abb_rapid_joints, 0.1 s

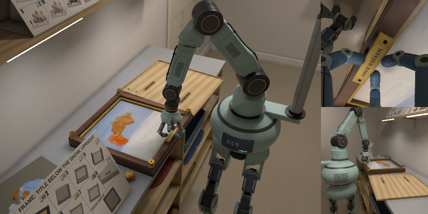R joints 58 29 134 23 13 12, 167 -300 62, 1 -1 -100, -4 -100 1, 28, tips 0 -25 132, 17 11 131, -17 11 131. Torso joints 299. Base. Camera 1312 150 1110, -74 -32 -59, -41 91 1
MoveAbsJ [58.0,29.4,134.3,23.1,13.3,11.7], vmax, fine, tool0;
g_MoveTo 27.5;
Set_thumb [0.0,-25.4,132.4];
Set_index [16.7,10.9,131.1];
Set_middle [-16.6,11.1,131.5];
Set_torso [299.1];
Set_base [0.0,0.0,0.0];

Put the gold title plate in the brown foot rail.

MoveAbsJ [57.9,29.9,134.2,23.8,12.9,10.5], vmax, fine, tool0;
g_MoveTo 13.1;
Set_thumb [0.0,-22.2,130.9];
Set_index [15.4,8.4,130.1];
Set_middle [-15.0,8.3,130.3];
Set_base [0.1,-0.1,0.0];
